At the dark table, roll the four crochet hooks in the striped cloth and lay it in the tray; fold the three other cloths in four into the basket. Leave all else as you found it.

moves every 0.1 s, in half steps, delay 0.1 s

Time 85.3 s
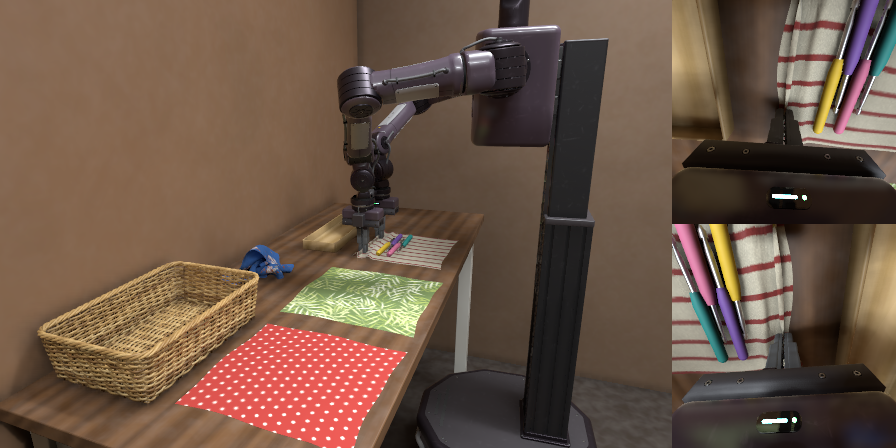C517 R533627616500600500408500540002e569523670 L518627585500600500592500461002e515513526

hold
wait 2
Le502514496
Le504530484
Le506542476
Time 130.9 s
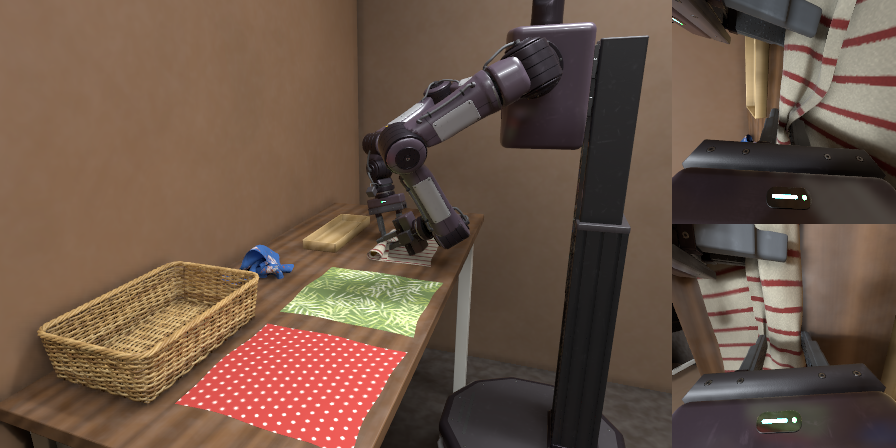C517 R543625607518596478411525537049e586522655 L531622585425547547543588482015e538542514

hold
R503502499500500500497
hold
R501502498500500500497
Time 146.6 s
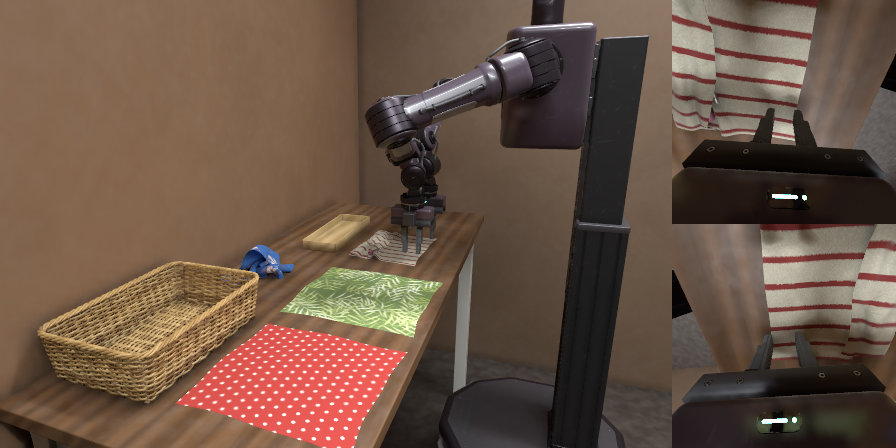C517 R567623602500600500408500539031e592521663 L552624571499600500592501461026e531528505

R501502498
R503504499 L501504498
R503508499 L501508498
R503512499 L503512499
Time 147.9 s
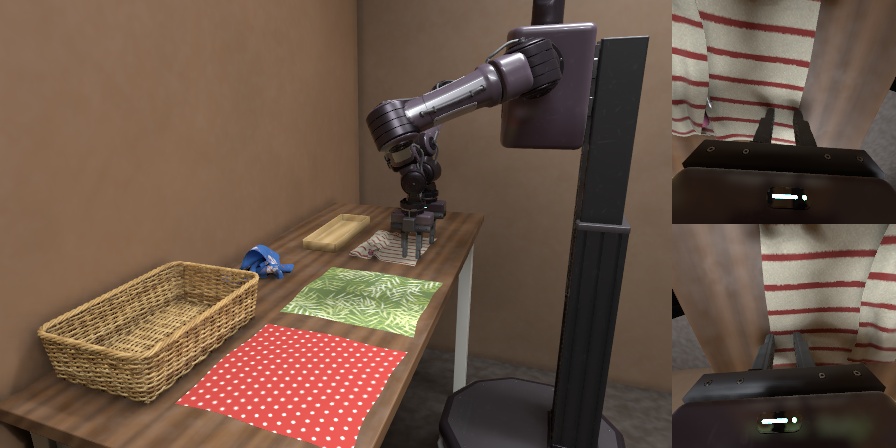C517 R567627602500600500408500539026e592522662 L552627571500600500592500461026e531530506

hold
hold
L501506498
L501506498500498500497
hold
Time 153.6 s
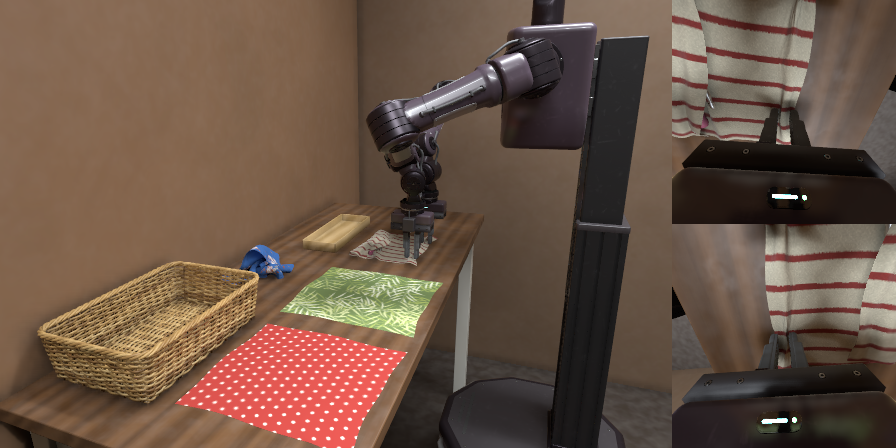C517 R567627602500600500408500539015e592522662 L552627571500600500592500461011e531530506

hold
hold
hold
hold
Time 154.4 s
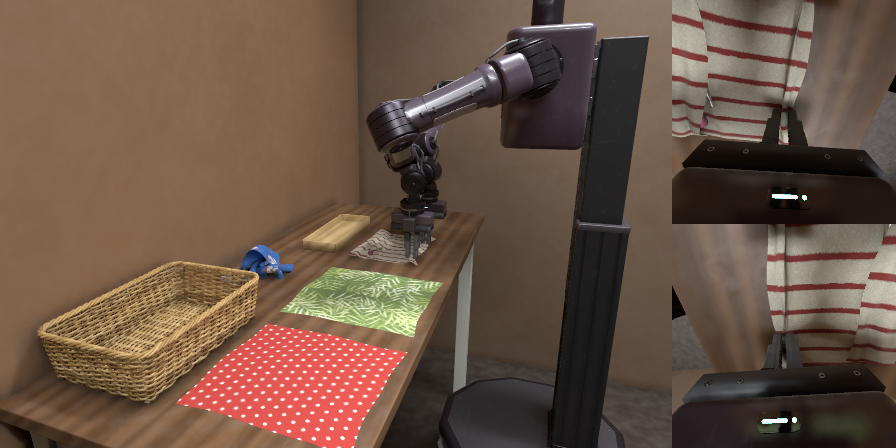C517 R567627602500600500408500539002e592522662 L552627571500600500592500461011e531530506

hold
L501506498500500500497
R504506500501500498500
R504506500501500498504
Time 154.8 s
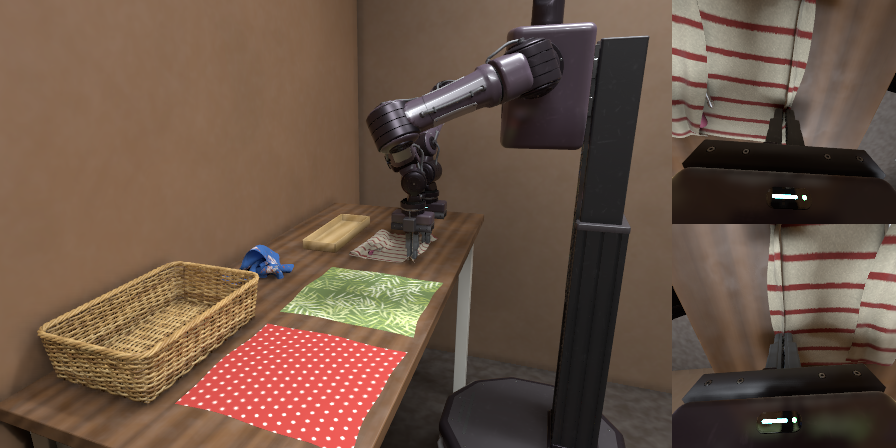C517 R567627602499600500408500539002e592522662 L552627571500600500592500461005e531530506

L502506496
hold
R505504498 L504506497499500502504
hold
hold
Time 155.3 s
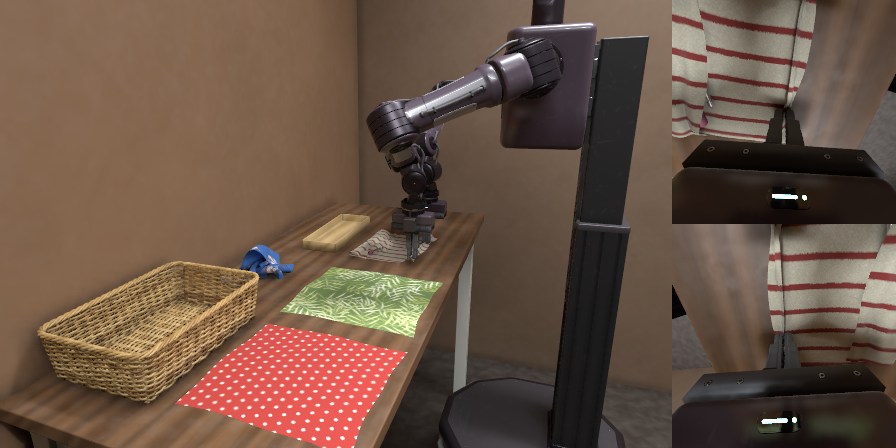C517 R567627602500600500408500539002e592522662 L552627571499600500592501461005e531530506

hold
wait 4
R505504498 L505504496
R508502497 L507502495
R511498497 L512500495
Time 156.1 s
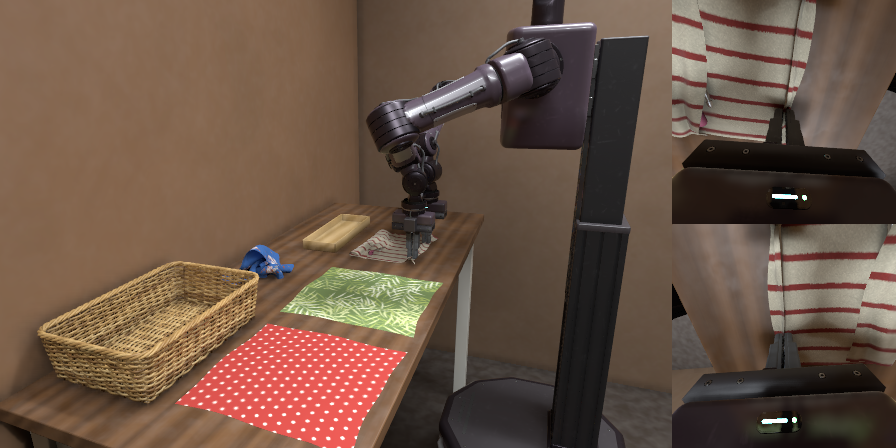C517 R568627602500600500408500539002e592522662 L553627570499600500592501461005e531530506

R511496497 L514496494
R512494495 L515494492
R514494494 L518494491
R520496492 L521496490
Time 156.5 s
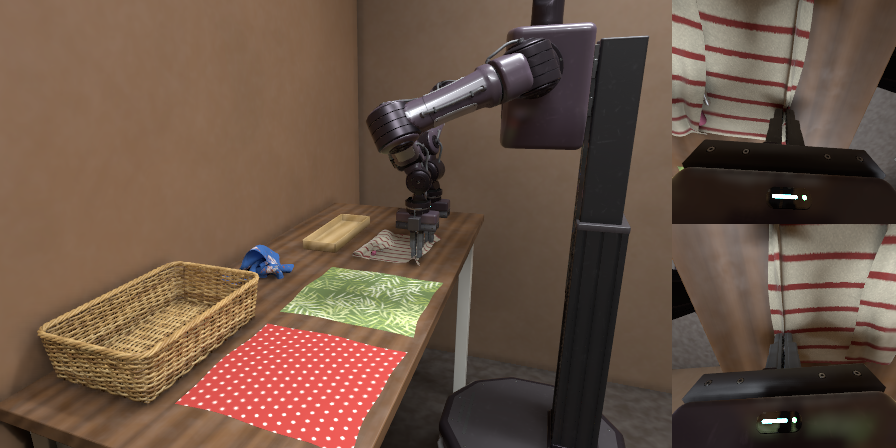C517 R570626601500600500408500539002e592522662 L556626569500600500592500461005e531530505

R522498491 L522498491
R525500491 L525498491
R526500489 L526498489
R526500489 L526500489
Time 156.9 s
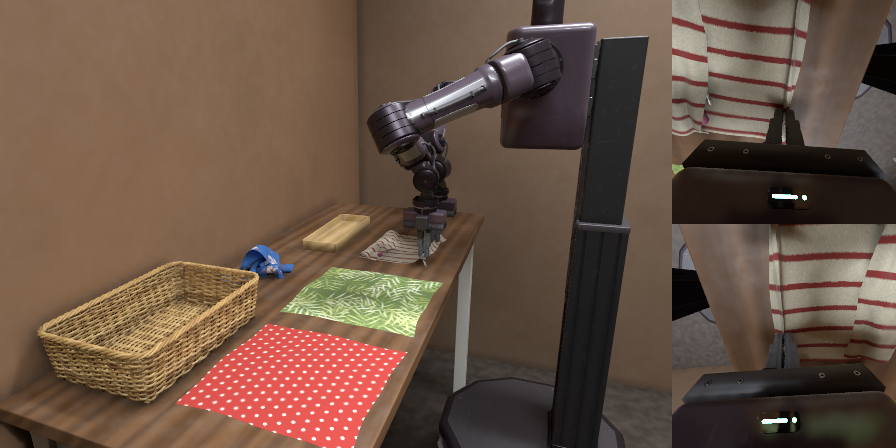C517 R575625599500600500408500539002e593523662 L560625567500600500592500461005e532531504

R526498489 L526500489e500498500
R525498491 L526500489
R523498490 L523498490
R520496492 L520494492
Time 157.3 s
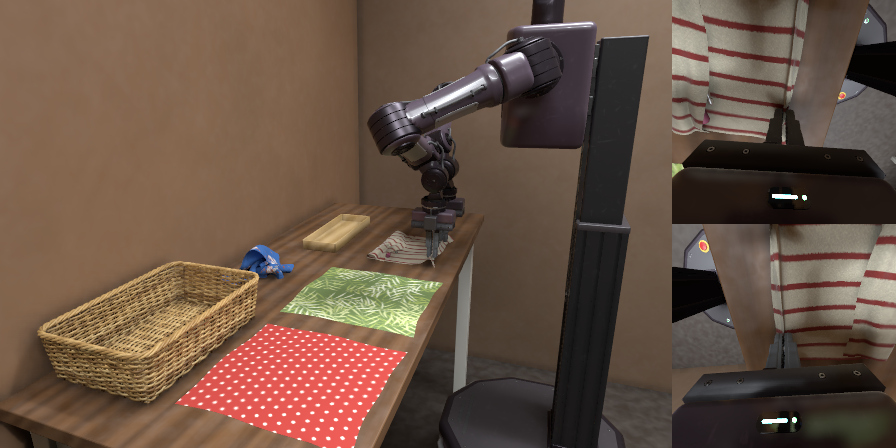C517 R580625597500600500408500539002e593524662 L566625565500600500592500461005e532531504

R513488496 L512488495
R504480500 L505480498e490478506
R497474501 L497474501e485462512
R495470502 L494470503e484456514
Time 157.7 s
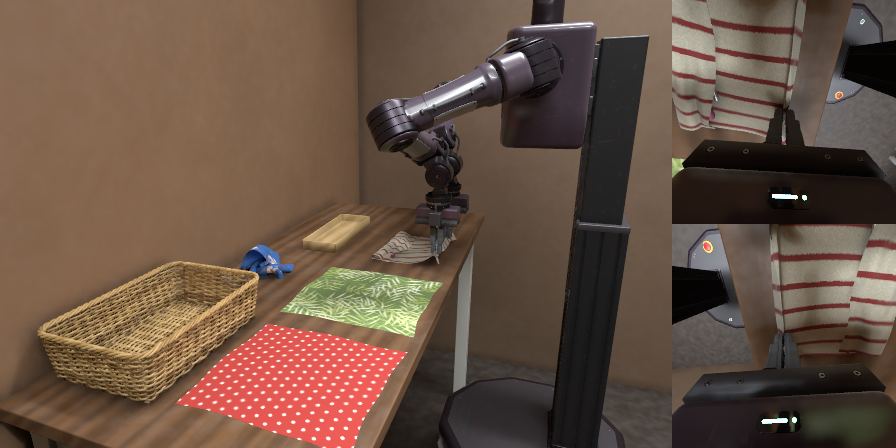C517 R582621596500600500408500539002e593523662 L568621564499600500592501461005e531530505

R492468503 L494470503e485452517
R491468504 L494468503e485450515
R491470504 L489468503499500497500e490452511
R486472506e497474505 L484472505e493464501
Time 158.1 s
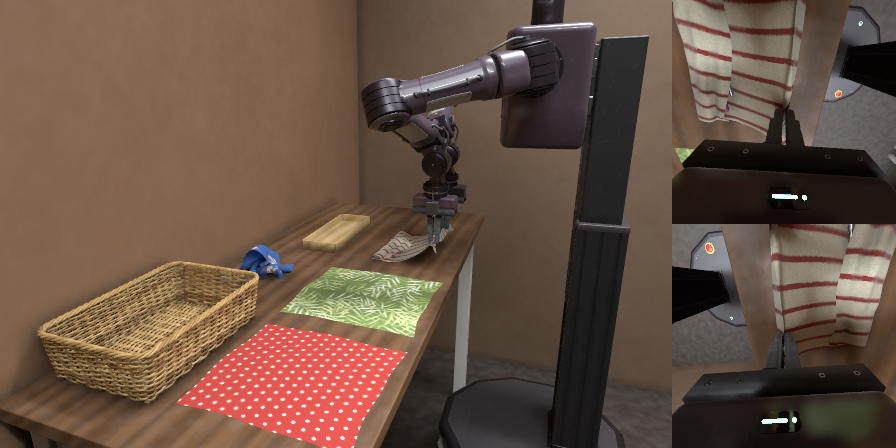C517 R580614597500600500408500539002e593519664 L566614565500600500592500461005e528519508

R478476509499500497500e493462501 L479476510499500497500e496476498
R474478511498500495500e491456500 L474478511499500497500e497478496
R472480510e496466503 L472480510497500496500e495470502
R474480511499500497500e501478503 L474480511497500496500e495462509
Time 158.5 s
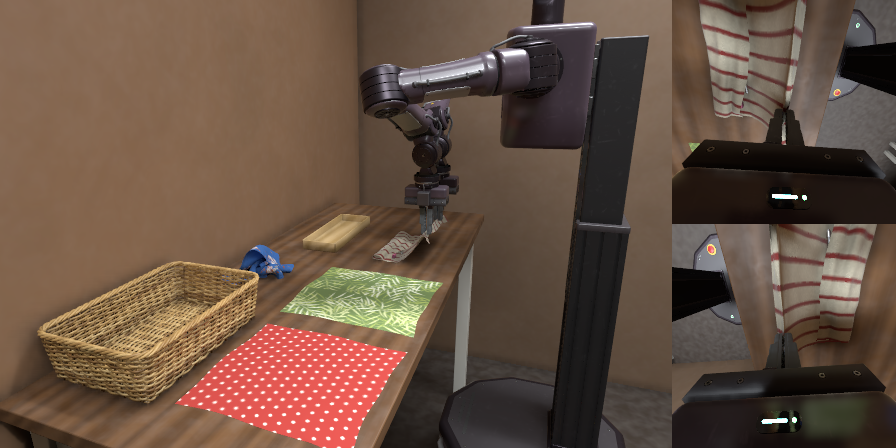C517 R575608599503600499408503539002e591511664 L560608567502600499592498461005e527512508

R476482512497500496500 L476482512499500497500e498472504
R482488509 L482488509499500497500e498482499
R489492503 L489492503e500494500
R495496502 L495498502e500500500
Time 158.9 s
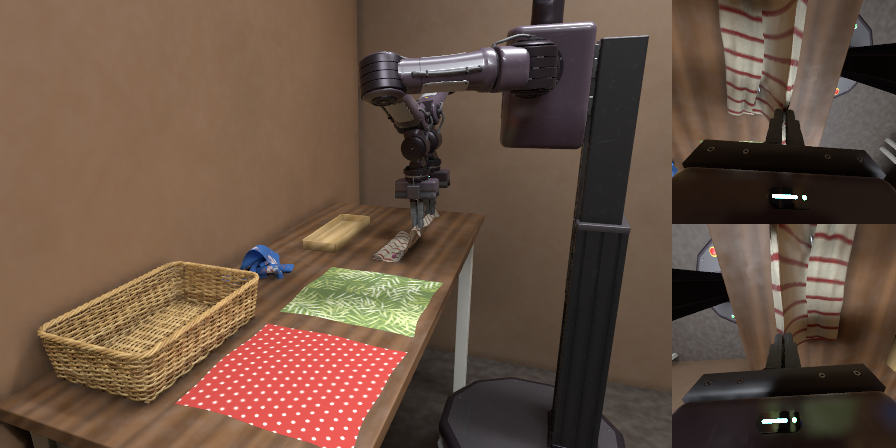C517 R570604601504600498408505539002e592507665 L555604569505600498592495461005e526506509

Le500500500
R503502499501500498500
hold
hold
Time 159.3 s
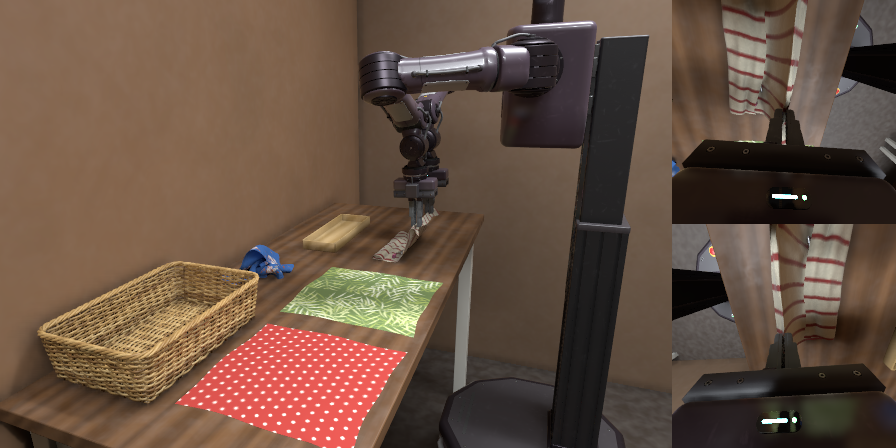C517 R569604601505600498408505539002e592507665 L555604569505600498592495461005e526506509

hold
L503500499
Re500502500 Le499472511
Le500444522
Le503438529
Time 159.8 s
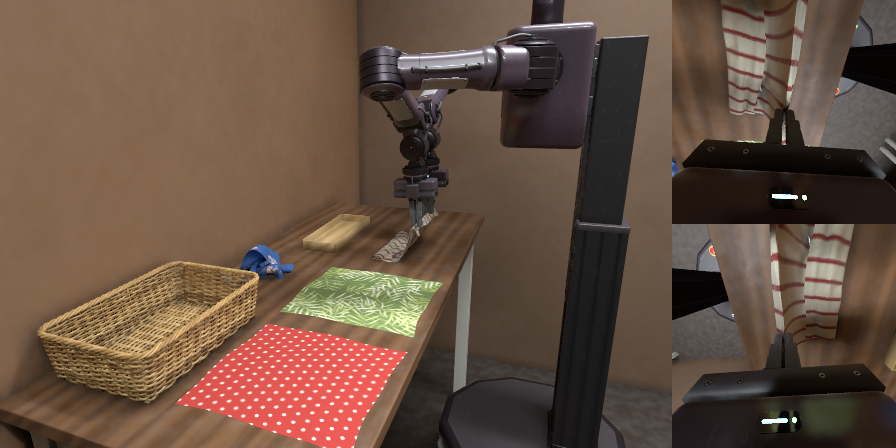C517 R569604601505600498408505539002e592507665 L555604569505600498592495461005e526504510

Le507440531
Le511440535
Le515440537
R500502500 Le517446536
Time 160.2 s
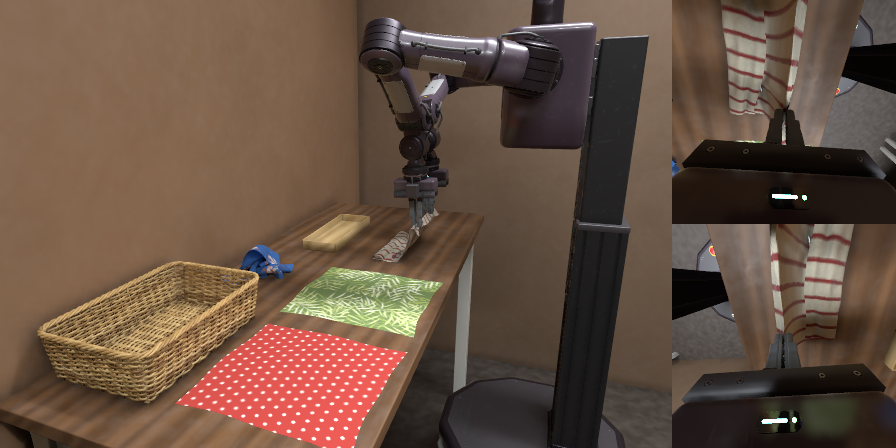C517 R569604601505600498408505539002e592507665 L555604569505600498592495461005e529487519

R497502501 L497500501e514460525
R492500503 L492498503e509476514
R484496505498500499500 L484496505499500497500e504488505
R479494510497500496500 L479494510e501496498
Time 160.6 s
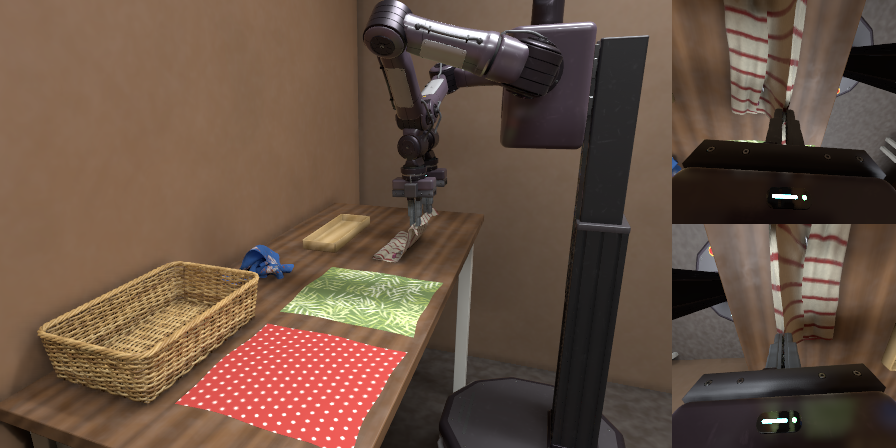C517 R568604602505600498408506539002e592507665 L553603570505600498592495461005e531481523

R476494512 L475494509499500497500e501496498
R474492511499500497500 L474494511497500496500
R472492510500500496500e489484490 L474494511498500495500
R472494510498500495500e488474489 L474494511
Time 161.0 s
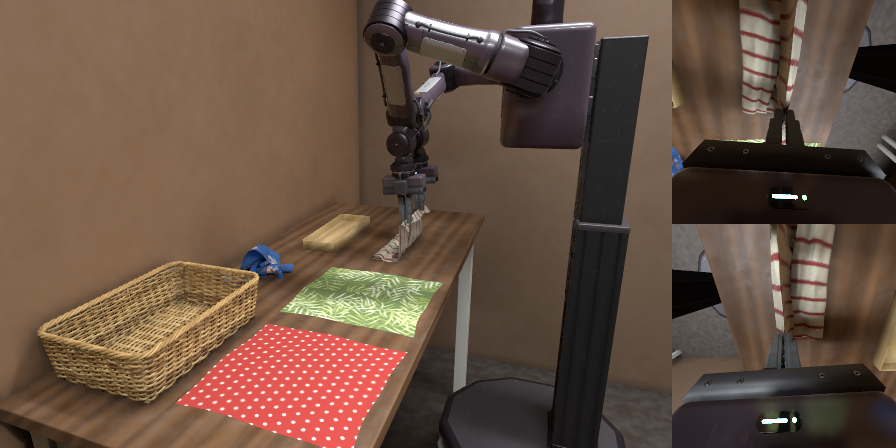C517 R562602604508600497408509539002e592505665 L548602573508600496592491461005e531480523

R472498510497500496500e490476488 L472498510497500496500
R472502510497500496500 L472502510497500494500
R474506511497500494500 L474504511497500492500
R474506511497500492500 L474506511497500494500
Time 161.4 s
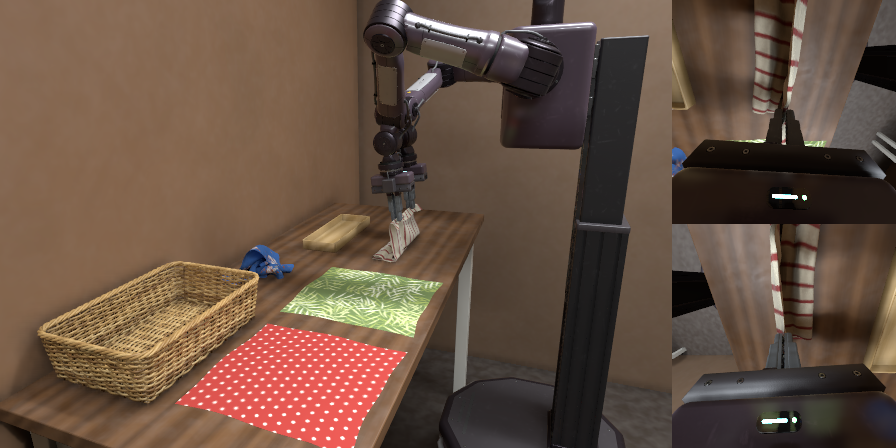C517 R555601607512599495409513538002e589501662 L541601575513599495591486462005e531481524

R474506511497500492500 L475508509497500494500
R474506511497500492500 L475508509497500492500
R474508511497500494500 L474508511497500492500
R474512511497500494500 L474510511497500494500
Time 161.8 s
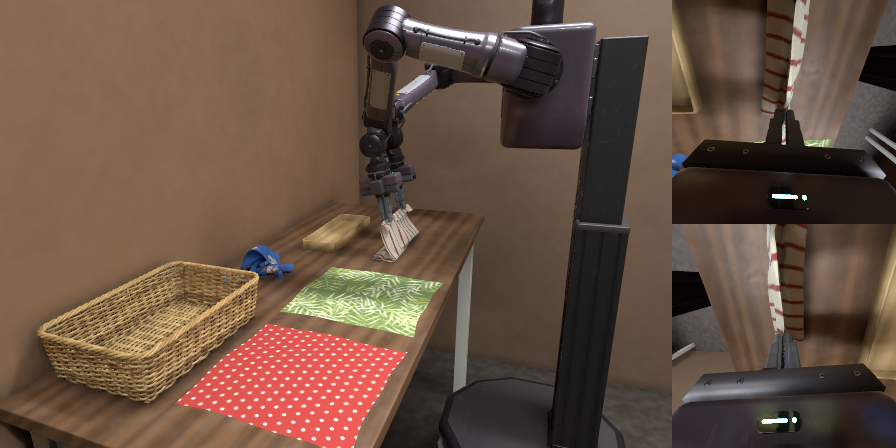C517 R549602610518598492410520538002e586502659 L535603578519598492590480462005e531483527

R477514510497500492500 L475514509497500494500
R479516510496500491500 L478516509497500492500
R480518508496500491500 L479518510497500492500
R480520508496500491500 L480520508496500491504
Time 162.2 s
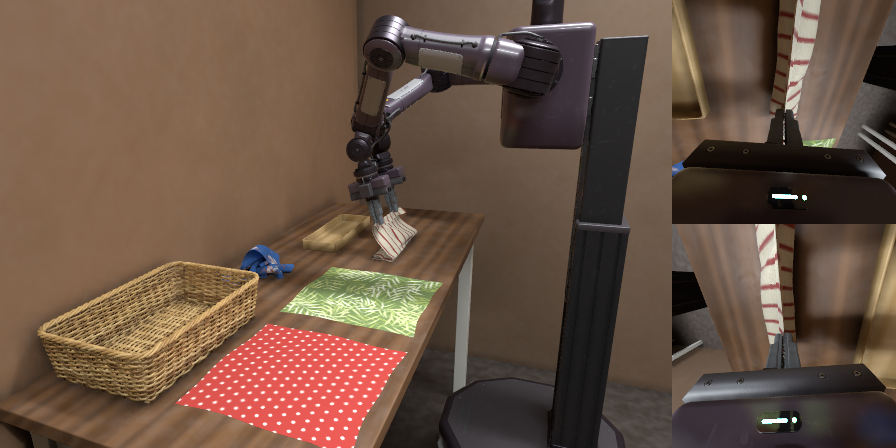C517 R543606612525596489411528537002e582505653 L529606580525596489589473463002e532489533

R480522508498500490500 L480522508496500491500
R482524509498500490500 L482524509496500491500
R486526506496500491500 L486526506496500491500
R488528505496500491500 L487526504497500492500
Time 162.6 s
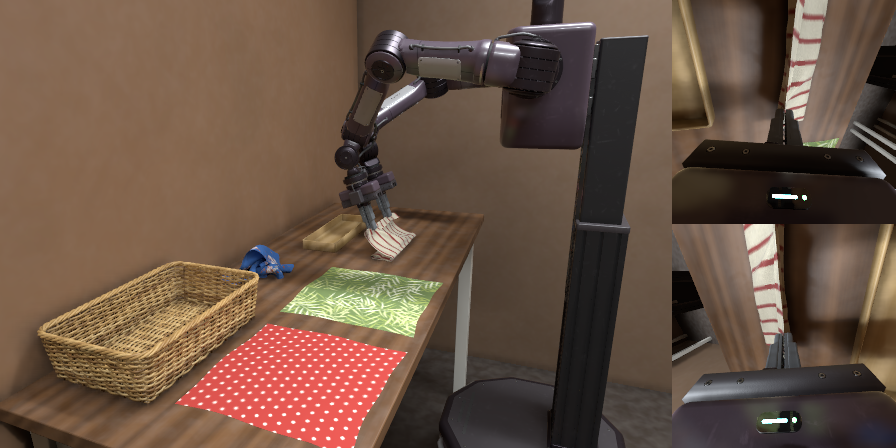C517 R539611614532594487414535536002e578508646 L525610582532594486587465464002e533494538

R490528506497500492500 L489526503497500492500
R492524503498500495500 L492526503497500492500
R503500499500500500500 L503500499500500500500
hold
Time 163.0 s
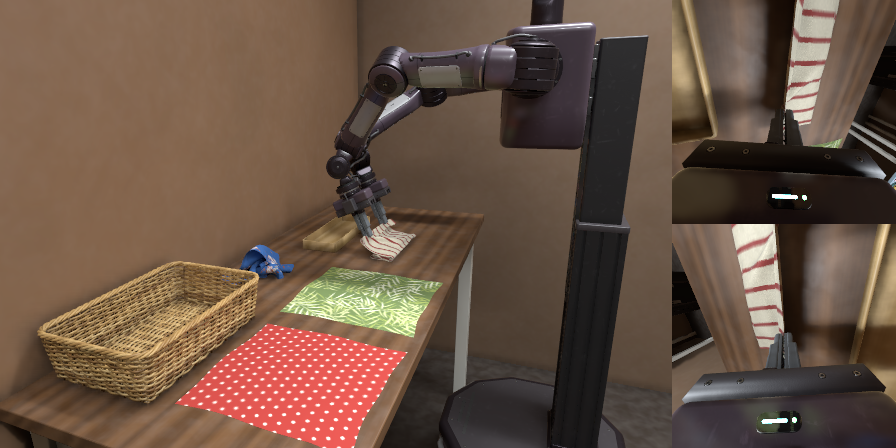C517 R536616615537592485415540535002e575514637 L522616583537591485584460464002e535502544

hold
hold
hold
L501502498
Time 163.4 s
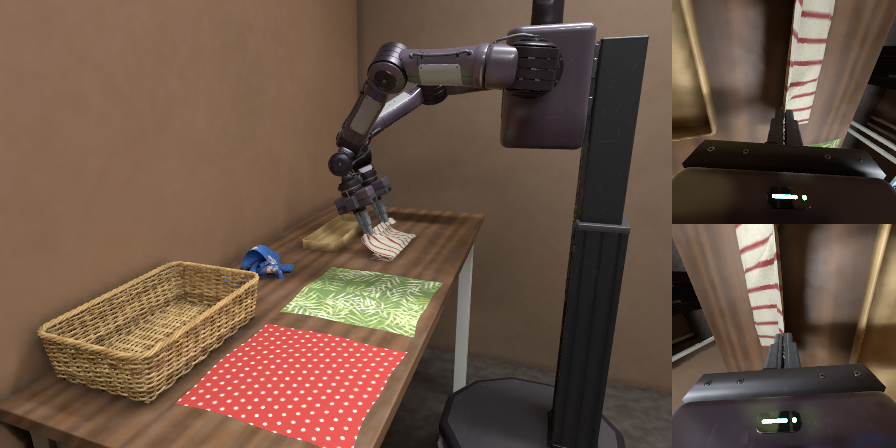C517 R537614615536592485415539535002e576513639 L523614583536592485585461464002e535500543

hold
R502502501501500503500 L500502500502500501500
R499502502499502506500 L497502501505498503500
R495502502497502510500 L496504500508498506500e488502476
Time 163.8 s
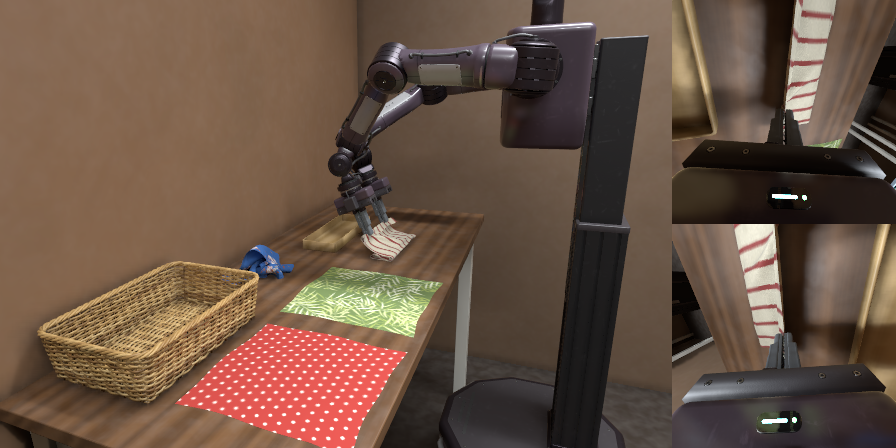C517 R537614615535593485415538536002e576513639 L523614583535592486585462464002e534500542

R491504504497502514500 L493504501511498508500e481508463
R490506506498504517500 L490506502515498510500
R488506505495504518500 L487508504515496510500e483508459
R486508506496504516500 L486510506513496509500e488514467
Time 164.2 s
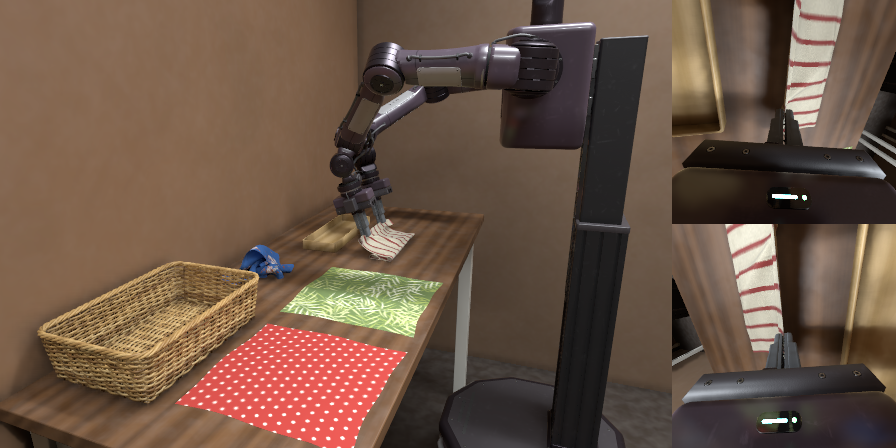C517 R534615616524595482412529537002e579512647 L521615584529595496588471462002e531501535

R486512506498502512500 L487512504511498506500e491516478
R488516505497502510500 L487514504509498505500e497516485
R493516505498502508500 L489516503506498505500e496518491
R495516504 L496518500e500520496
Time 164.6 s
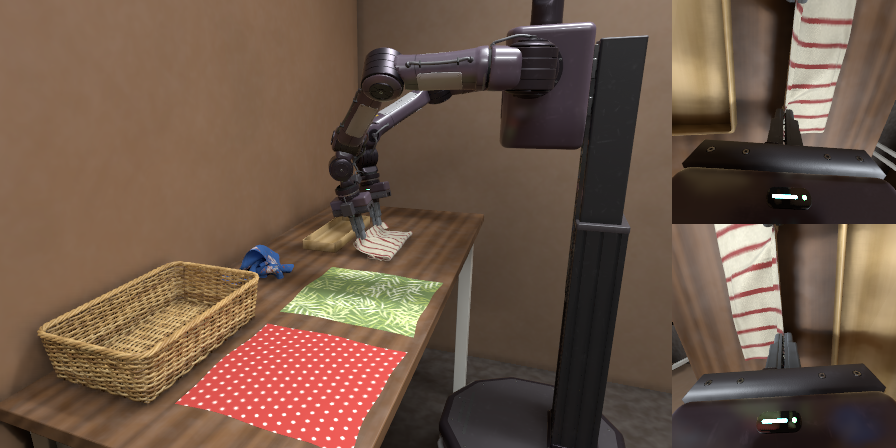C517 R531618617515597479410522538002e582513652 L517618585525597504590478462002e529504529

R499520502 L501520498e503524499
R502522501 L501520498e504524502
R505520498 L501520498e504524502
R505518498 L505518498
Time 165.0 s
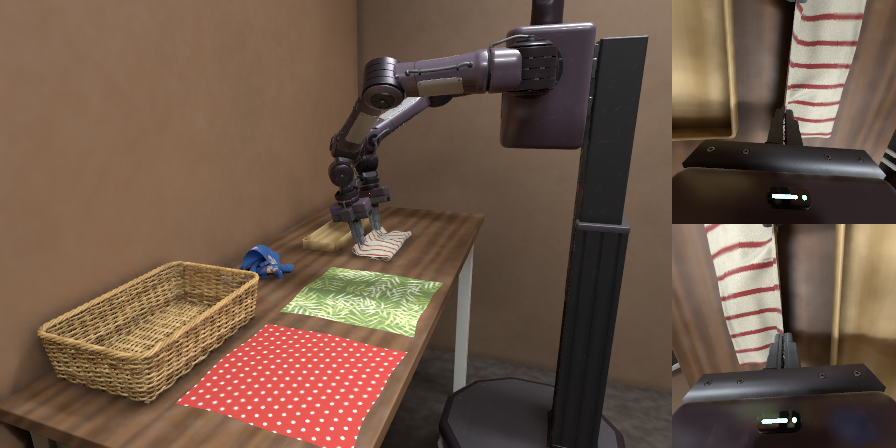C517 R531622617514597479410521538002e582516651 L517622585524597505590479462002e529509528

R507518499 L506516497
R507516499 L506516497
R505512498 L504512497e504516497
Le503516495
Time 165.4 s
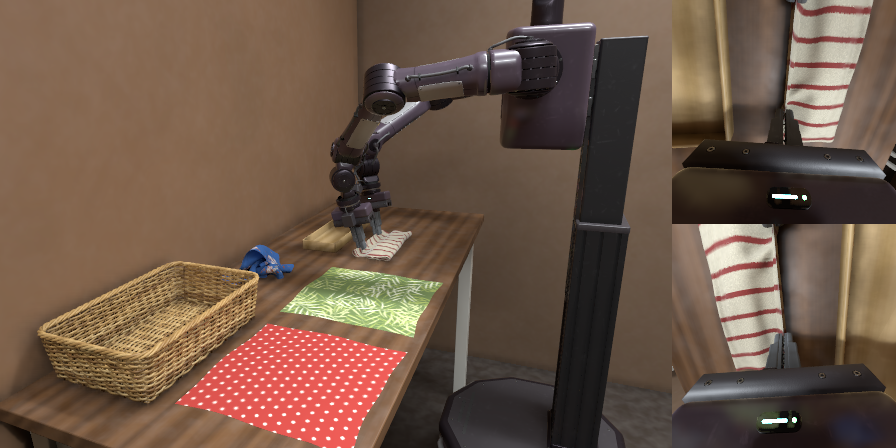C517 R532625617514597479410521538002e582518651 L518625585524597504590479462002e529512528

hold
L503502499
hold
hold
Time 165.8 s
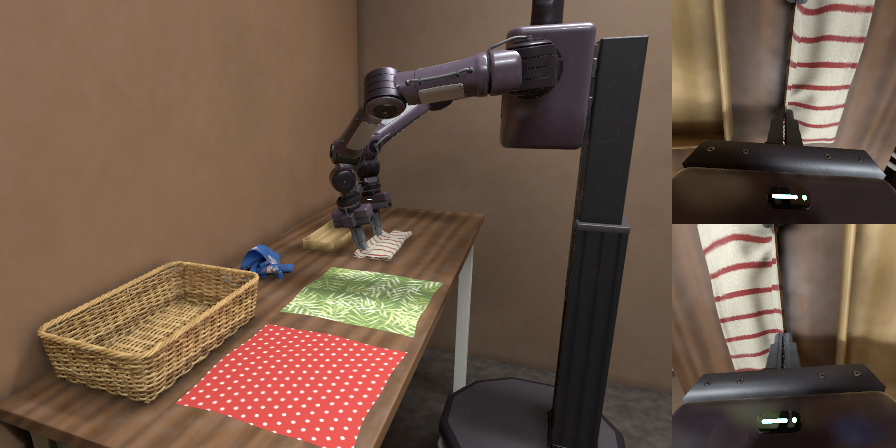C517 R532626617514597479410521538002e582518651 L518626585524597504590479462002e530514527

R502502501500500500516 L501500498500500500516
hold
hold
R503500499
hold
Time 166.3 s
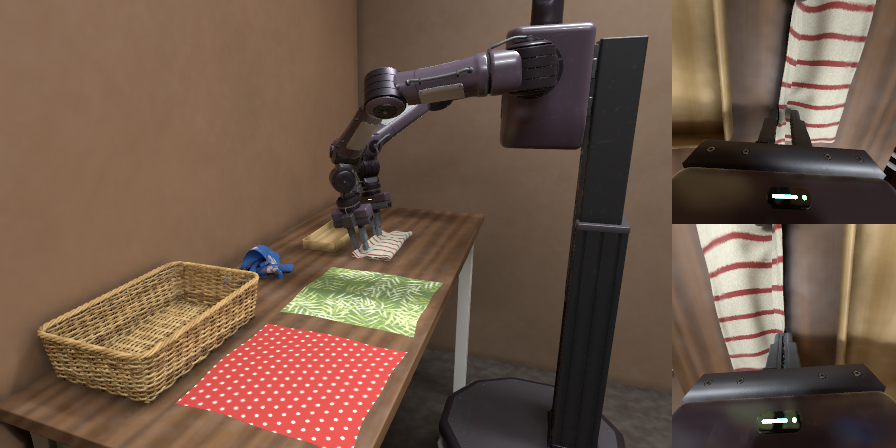C517 R532626617514597479410521538002e582518651 L518626585524597504590479462018e530514527

hold
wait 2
R500496500 L502496501502500501503
R500488500501500503507 L500490500502500501507
R497480501 L497480501501500503500
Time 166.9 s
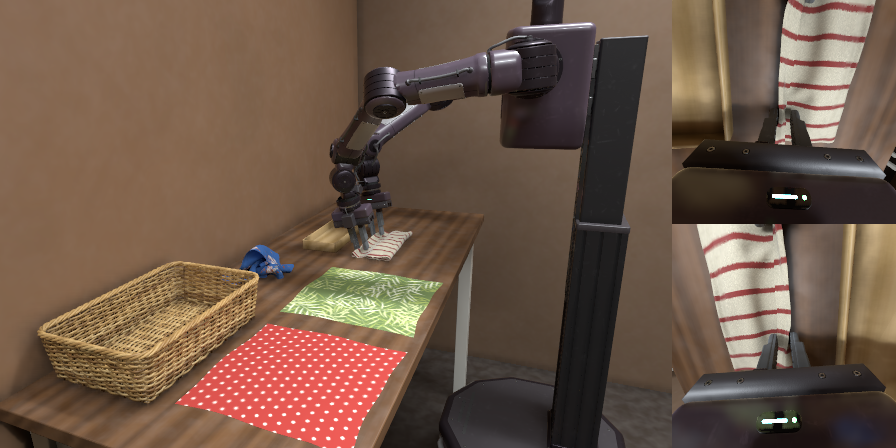C517 R531625617514597479410521538018e582518651 L518625585524597505590479462018e529514527

R497474501503500504514 L497472501501500503514
R499470497502500505500 L500472500502500505500
R502472496502500505510 L504472500503500506516
R511476492503500506500 L514476498503500506500
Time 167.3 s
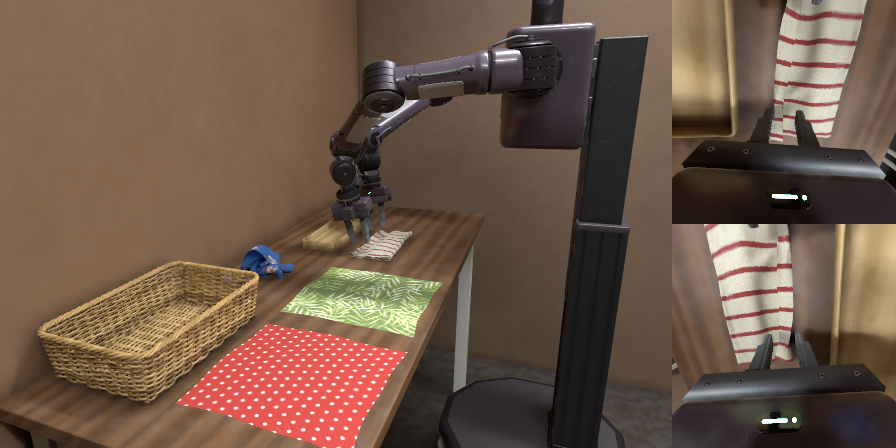C517 R531620617511597480409518539032e584514654 L517620585522597506591482462032e528510524

R518482487503500508511 L522482498503500508511
R523484482503500508500 L527484496503500508500
R525488482504500509509 L531486496504500509509
R524492481504500509500 L531492496504500509500
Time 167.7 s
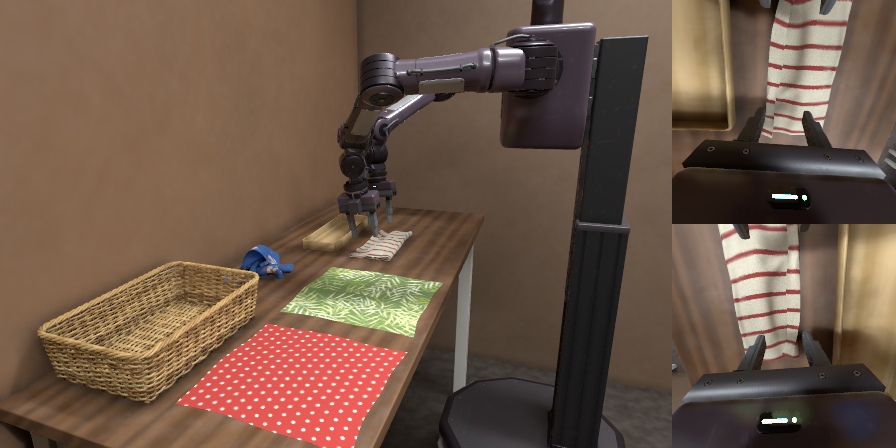C517 R534615615505598482409512539053e587512659 L521615585516598508592488462053e527506518

R524496479503500508507e508492511 L531498496503500508506
R526504480503500506500 L531504496503500506500
R525510482503500506506 L531510496503500506506
R525514482502500505500 L531514496502500505500
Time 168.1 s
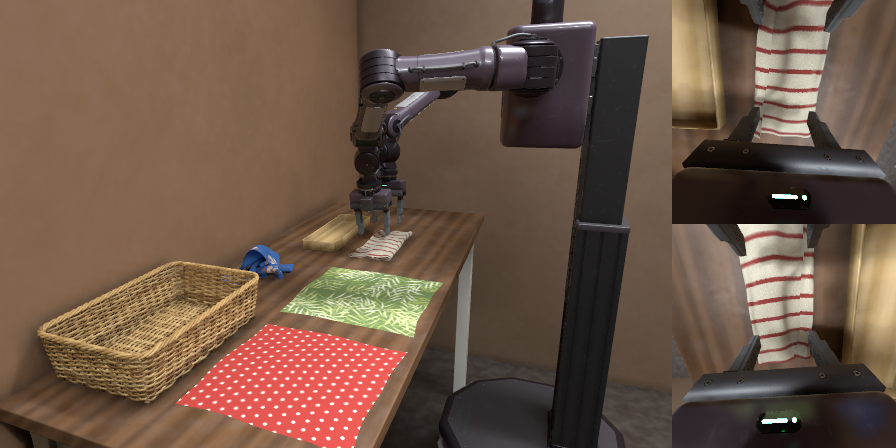C517 R539614610499599485408505539069e590510662 L528614584510599511592495461068e527505514

R523514482502500505500 L530512495502500505500
R518510487502500505500 L522510496e500498500
R512506490 L515508497501500503500
R506504497
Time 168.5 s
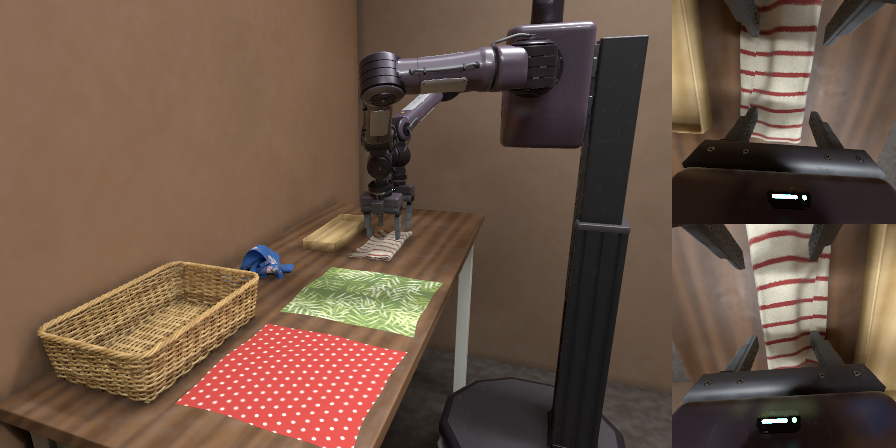C517 R544616607495599487408500539075e591512664 L533616583506599512592499461074e527506513

R503502499500500500503 L503500499500500500503
hold
hold
hold
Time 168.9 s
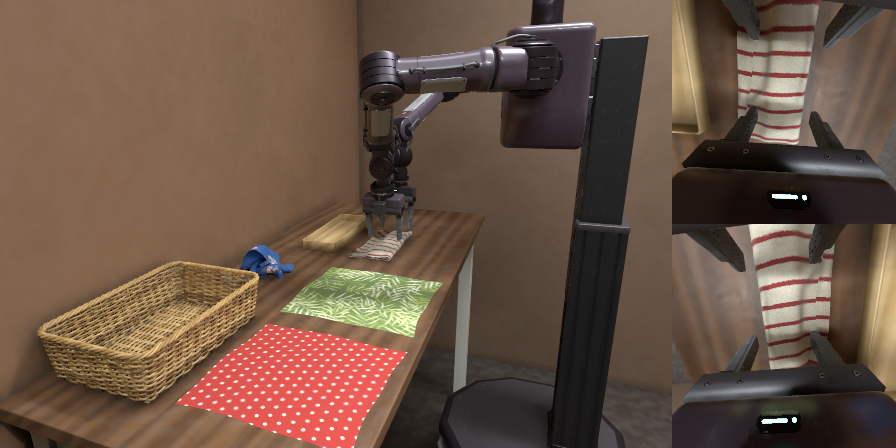C517 R544617606495599487408500539075e591513664 L534617583506599513592500461074e526506513

hold
hold
hold
R503504499 L503506499
R503510499 L503510499
